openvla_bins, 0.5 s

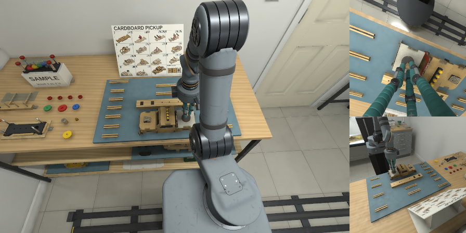R 58 -18 799, 0 54 84, -39 78 -50, 15. Base. Camera 775, 0 -54 -84

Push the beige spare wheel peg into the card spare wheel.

128 132 135 128 128 128 19 128 128 128
